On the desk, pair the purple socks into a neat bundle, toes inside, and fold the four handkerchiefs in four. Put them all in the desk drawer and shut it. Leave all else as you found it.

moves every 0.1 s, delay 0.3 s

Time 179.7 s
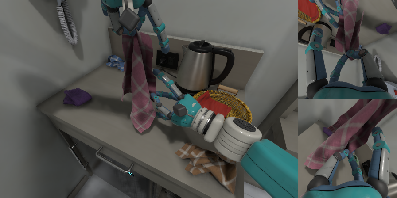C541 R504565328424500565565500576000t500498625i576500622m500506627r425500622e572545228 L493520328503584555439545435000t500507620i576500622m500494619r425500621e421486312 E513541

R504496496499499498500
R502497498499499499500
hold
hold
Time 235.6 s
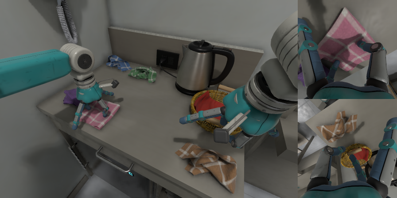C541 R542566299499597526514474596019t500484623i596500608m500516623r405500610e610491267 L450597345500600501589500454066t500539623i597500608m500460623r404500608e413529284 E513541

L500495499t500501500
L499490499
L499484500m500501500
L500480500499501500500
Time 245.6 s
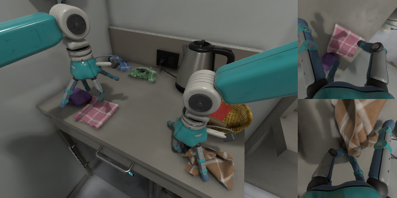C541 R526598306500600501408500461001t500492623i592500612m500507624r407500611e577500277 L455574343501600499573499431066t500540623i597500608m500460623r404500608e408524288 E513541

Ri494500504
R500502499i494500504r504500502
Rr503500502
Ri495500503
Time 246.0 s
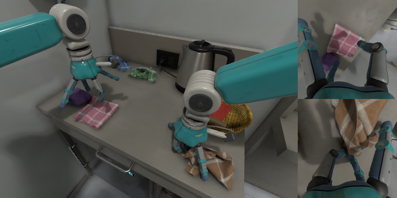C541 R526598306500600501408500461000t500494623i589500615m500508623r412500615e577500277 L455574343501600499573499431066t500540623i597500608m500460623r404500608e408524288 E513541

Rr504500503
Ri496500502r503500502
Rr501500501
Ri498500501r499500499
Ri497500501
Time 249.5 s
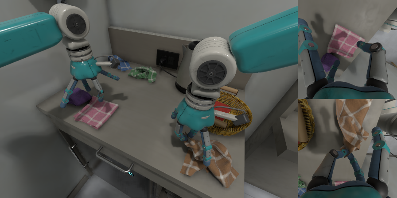C541 R526582306499600501407500462000t500494623i575500622m500508623r425500622e583490280 L455574343502600500572499431059t500536623i597500608m500464623r404500608e407524287 E513541

R498469501502512502500 L505493494504506491500t500497500m500503500r499500500
R499470501502512502500 L505494494505506490500t500498499m500503499
R498472501502512502500 L505494494505506490500t500495498i499500501m500507497r503500502
R498475501502512502500 L504493494504506490500t500499500i500500499m500501500r501500500
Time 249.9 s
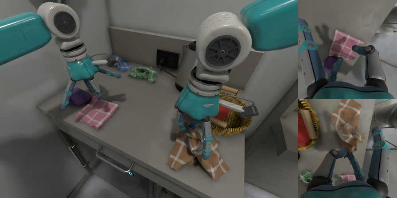C541 R525573306498600503404499473000t500494623i575500622m500508623r425500622e586483281 L457572342511599504567495426035t500524623i597500608m500476624r404500608e403526284 E513541

R498477501502512503500 L505494493504507490500t500497499i499500500m500504499r500500499
R498478501503513504500 L505494494505507490500t500500501i501500499m500499502r496500497
R498478502503513504500 L505495494505506490500t500499500i502500498m500502500r496500497
R497479502503512504500 L504495493505506490500t500501501m500499501
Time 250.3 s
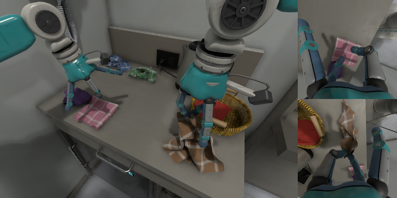C541 R524560307496600507400496494000t500494623i575500622m500508623r425500622e590476281 L460569339528595509558491419025t500520622i595500609m500481621r407500612e399528278 E513541

R497479502503513505500e505488499 L504496493504506490500t500498500m500504499r498500498
R498480501503513505500 L505496494504506490500t500500501i503500497m500499501r499500499
R498481502502513504500 L505496494505507490500r499500499
R497480502502513504500 L505497493505507490500
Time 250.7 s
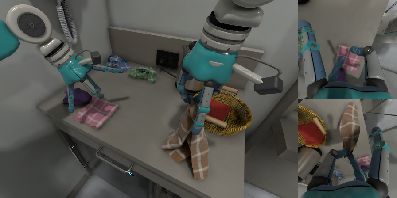C541 R523551309491599513401490513000t500494623i575500622m500508623r425500622e593472280 L462567337544589513548489413024t500519622i593500611m500481622r405500610e395530273 E513541

R496480502503512505500 L504498493505506490500t500501500
R497481502503512505500 L504498493504504489500
R497482502503513505500 L505498493504503488500
R497483503503513504500 L505498493505502488500
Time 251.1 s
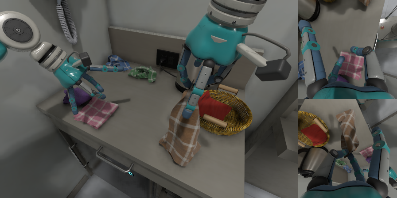C541 R522543310488598518406483530000t500494623i575500622m500508623r425500622e595467279 L465566334556582513538489408024t500519623i593500611m500481623r404500609e393532267 E513541

R497482503503513504500 L504498492505501489500
R497483503503513504500 L504498492505502489500
R497484503503513505500 L504499492505502488500
R496485503503513505500 L504499493505501488500
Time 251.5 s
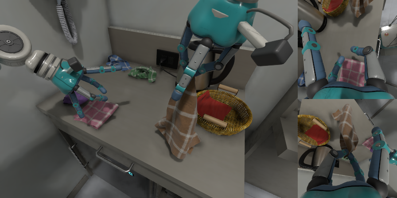C541 R521535311485596525415475547000t500494623i575500622m500508623r425500622e597465279 L467565332570570515530489405026t500520623i593500611m500481623r404500609e392535261 E513541

R496486503503513504500 L504499493505502488500
R495487503503513504500 L504499492505502489500
R496487503503513505500 L504499492505502489500
R496488503503512505500 L504500492504502488500
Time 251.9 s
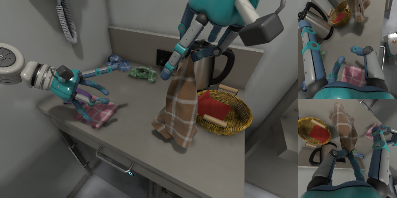C541 R519528313484593533430466563000t500494623i575500622m500508623r425500622e597463278 L469565328583553518526492404026t500520623i593500611m500481623r404500609e393538253 E513541

R496489503503512504500 L505499492504502488500
R495491503503513504500 L504499491505502489500
R495491504503513505500e495498502 L504499492505501489500
R496492504503512504500e495497502 L504500492504501489500
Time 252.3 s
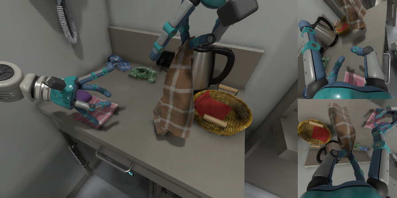C541 R517522315485590540446459574000t500494623i575500622m500508623r425500622e596462279 L471564325592536518522494403026t500520623i593500611m500481623r404500609e397541247 E513541

R497494503502511503500 L504500493504502490500
R497496502502508503500 L502499494504502492500
R497497502502506503500 L502499496503501495500
L501499497501500497500
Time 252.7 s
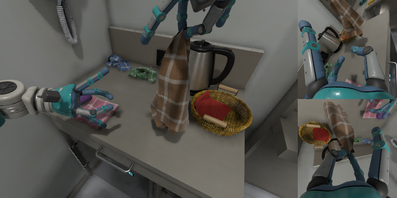C541 R516519317488588546464453580000t500494623i575500622m500508623r425500622e593461280 L474564322597518518519498402026t500520623i593500611m500481623r404500609e402544243 E513541

R500499499500501500500
R500499499
L500499500
hold
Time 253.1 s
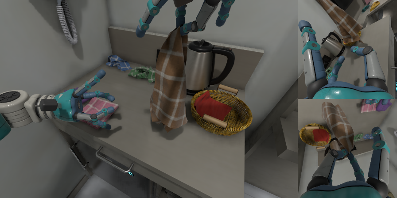C541 R515518318489586549474450582000t500494623i575500622m500508623r425500622e592462280 L474564320598508517517500401026t500520623i593500611m500481623r404500609e405545241 E513541

hold
hold
hold
hold
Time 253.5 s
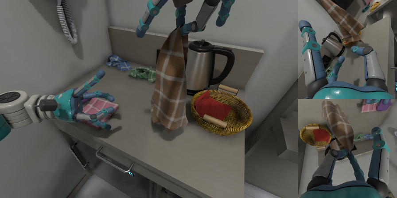C541 R515518318490586549474450583000t500494623i575500622m500508623r425500622e592462281 L474564320598508517517500401026t500520623i593500611m500481623r404500609e405546241 E513541

hold
hold
hold
hold
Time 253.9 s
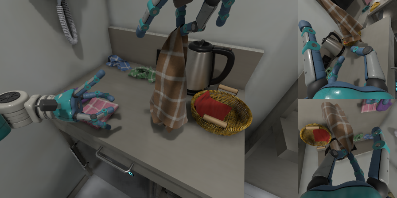C541 R515518318490586549474450583000t500494623i575500622m500508623r425500622e592462281 L474564320598508517517500401026t500520623i593500611m500481623r404500609e405546241 E513541

hold
hold
hold
hold
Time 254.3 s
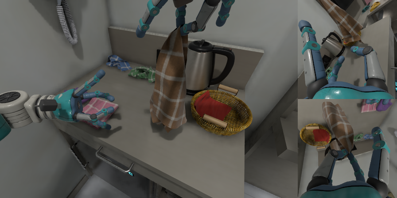C541 R515518318490586549474450583000t500494623i575500622m500508623r425500622e592462281 L474564320598508517517500401026t500520623i593500611m500481623r404500609e405546241 E513541

hold
hold
hold
hold
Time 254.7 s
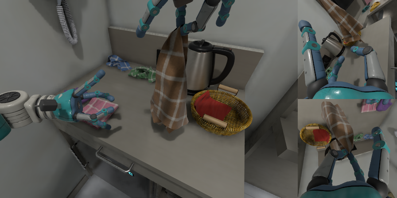C541 R515518318490586549474450583000t500494623i575500622m500508623r425500622e592462281 L474564320598508517517500401026t500520623i593500611m500481623r404500609e405546241 E513541

hold
R500498500500498500500 L501499499t500502500m500497500
R500498500500497500500 L503498498
R500498500500495500500 L504498497m500498500
R500497500500494500500 L504498497500500499500
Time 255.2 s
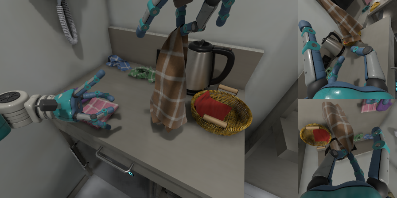C541 R515518318490586549474450583000t500494623i575500622m500508623r425500622e592462281 L474564320598508517517500401026t500520623i593500611m500481623r404500609e405546241 E513541

R500497500500493500500 L505498497
R499497501500492500500 L506498497500500499500
R500497501500491500500 L506498497
R500497501500492500500 L505498497501500499500
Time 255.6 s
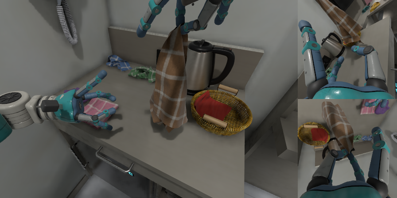C541 R515518319486586548468450581000t500494623i575500622m500508623r425500622e593462280 L476564319598508517517500401030t500522623i593500611m500478623r404500609e406546241 E513541

R500497500500492500500 L505498497501500498500
R500497501500492500500 L506498497
R500497501500492500500 L506498496500500499500
R500497501500491500500 L505498496
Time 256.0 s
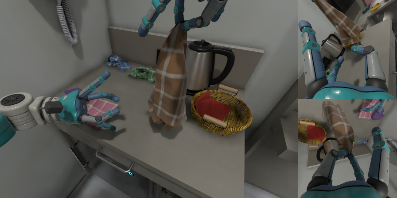C541 R514517319480587546458450576000t500494623i575500622m500508623r425500622e596461279 L478564318598506517517500401030t500522623i593500611m500478623r404500609e407546240 E513541

R499497500500491500500 L505499497500500499500
R499497500500492500500 L505498497
R500497501500492500500 L506498497500500499500
R500497501500492500500e504497498 L506498497501500498500
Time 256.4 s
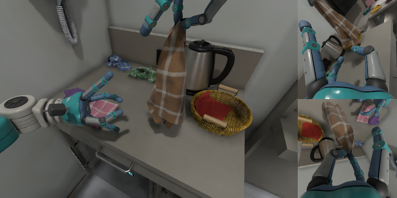C541 R514516320475587543450450571000t500494623i575500622m500508623r425500622e598461278 L481564317598505517517500401030t500522623i593500611m500478623r404500609e409547239 E513541

R500497501500492500500 L505498497
R500497501500492500500 L505498497500500499500
R499497500500492500500 L505498497
R500497500500493500500 L505498497500500499500
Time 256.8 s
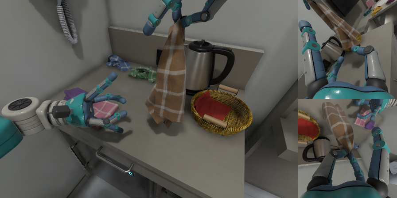C541 R514516320469587539440450563000t500494623i575500622m500508623r425500622e600461277 L483563316598502517517500401030t500522623i593500611m500478623r404500609e411547238 E513541

R500498500500495500500 L504498498
R500498500500496500500 L502499498
L501499499
hold
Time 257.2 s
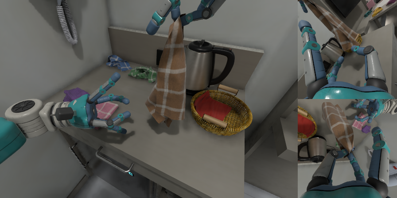C541 R514515321465587535433450555000t500494623i575500622m500508623r425500622e601461277 L486563315599501517517500401030t500522623i593500611m500478623r404500609e412548237 E513541

hold
hold
hold
hold
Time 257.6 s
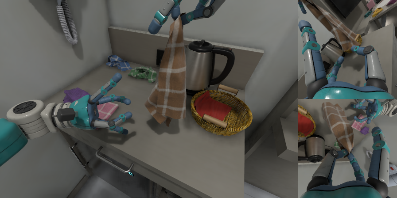C541 R514515321463587534432450553000t500494623i575500622m500508623r425500622e601461276 L486563315599501517517500401030t500522623i593500611m500478623r404500609e413548237 E513541

L502498499t500498500i503500497m500502500
L503498498t500498499m500504499
L505497498t500494498i501500499m500509497r503500503
L506497498t500499499i503500497m500502499r501500500
L507497498500501499500t500496499i502500498m500505498r502500501
L508497497t500501501i504500496m500499501r499500499
